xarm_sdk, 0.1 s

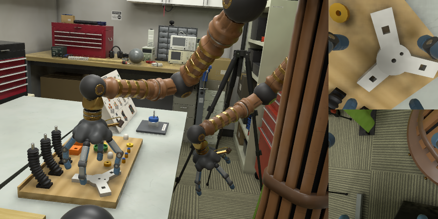R 361 17 620, 5 -52 -85, -13 84 -52, 195, tips 0 -110 179, 109 0 179, 0 109 179, -109 0 179. L 304 631 817, 0 0 -100, -58 -82 0, 149, tips 0 84 179, 85 0 179, 0 -84 179, -85 0 179. Base. Camera -601 907 1311, 82 -50 -28, -50 -86 7
right.set_servo_cartesian([360.6, 17.1, 620.0, -148.7, -1.7, -172.1])
right.set_gripper_position(850)
right.move_thumb(0.0, -109.6, 178.9)
right.move_index(109.4, 0.0, 179.0)
right.move_middle(0.0, 109.4, 179.0)
right.move_ring(-109.4, 0.0, 179.0)
left.set_servo_cartesian([304.5, 630.7, 817.2, -179.9, 0.0, -35.4])
left.set_gripper_position(649)
left.move_thumb(0.0, 84.4, 178.7)
left.move_index(84.7, 0.0, 178.8)
left.move_middle(0.1, -84.4, 178.8)
left.move_ring(-84.7, -0.3, 178.5)
base.move(0.0, 0.0, 0.0)

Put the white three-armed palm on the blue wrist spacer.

right.set_servo_cartesian([360.5, 17.1, 620.1, -148.7, -1.7, -172.1])
left.set_servo_cartesian([304.7, 632.3, 812.1, -179.9, 0.0, -35.4])
left.set_gripper_position(651)
left.move_thumb(0.0, 84.5, 178.7)
left.move_index(84.7, 0.0, 178.7)
left.move_middle(0.1, -85.1, 178.6)
left.move_ring(-85.1, -0.3, 178.5)
